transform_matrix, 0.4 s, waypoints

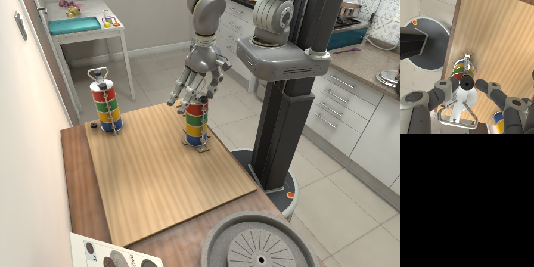R 378 216 257, 0 0 -100, 90 44 0, 29, tips 0 -27 176, 30 116 164, 0 25 178, -30 113 167. Base. Camera 569 918 701, -19 -74 -64, -97 24 1
matrix: -0.435 0.900 0.001 0.378 0.900 0.435 0.000 0.216 0.000 0.001 -1.000 0.257; gripper: 0.029; thumb: 0.000 -0.027 0.176; index: 0.030 0.116 0.164; middle: 0.000 0.025 0.178; ring: -0.030 0.113 0.167
base: 0.000 0.000 0.000

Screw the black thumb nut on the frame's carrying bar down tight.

matrix: -0.938 0.347 0.001 0.378 0.347 0.938 0.001 0.216 -0.001 0.001 -1.000 0.257; gripper: 0.025; thumb: 0.000 -0.023 0.176; index: 0.030 0.125 0.157; middle: 0.000 0.022 0.178; ring: -0.030 0.125 0.156
